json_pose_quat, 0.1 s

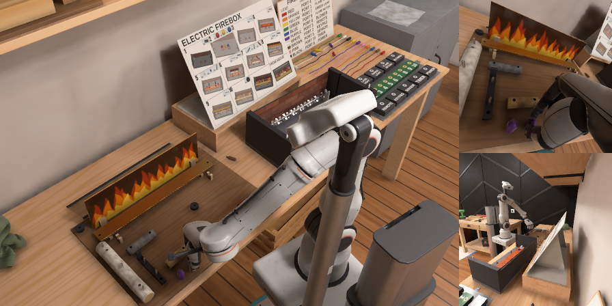R 262 352 45, 4 14 -99, 95 -31 -1, 4, tips 21 48 177, 22 84 178, 9 62 104, -14 57 93, -30 56 84. Base. Camera -438 666 1199, 61 -40 -68, -54 -84 0
{"arm": {"position": [0.262, 0.352, 0.045], "rotation": [0.046, -0.807, -0.586, -0.055], "gripper": 0.004, "thumb": [0.021, 0.048, 0.177], "index": [0.022, 0.084, 0.178], "middle": [0.009, 0.062, 0.104], "ring": [-0.014, 0.057, 0.093], "little": [-0.030, 0.056, 0.084]}, "base": [0.000, 0.000, 0.000]}

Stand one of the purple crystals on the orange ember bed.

{"arm": {"position": [0.262, 0.351, 0.051], "gripper": 0.000, "thumb": [0.022, 0.058, 0.173], "index": [0.024, 0.074, 0.175], "middle": [0.009, 0.062, 0.099], "ring": [-0.014, 0.057, 0.089], "little": [-0.029, 0.057, 0.080]}}
